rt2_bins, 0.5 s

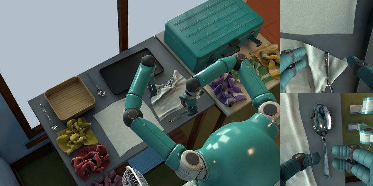R 401 -16 836, -1 0 -100, -100 3 1, 17, tips 0 -17 129, 12 16 130, -12 16 130. L 601 106 867, -4 0 -100, 100 -1 -4, 70, tips 0 44 146, 12 -43 147, -12 -43 147. Base. Camera -211 707 2466, 43 -29 -85, -53 -85 2

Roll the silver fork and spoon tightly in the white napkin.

0 130 131 105 128 127 131 220 128 128 128 128 128 128 128 128 128 128 128 128 128 128 128 113 128 128 128 128 128 128 128 128 128 128 128 128
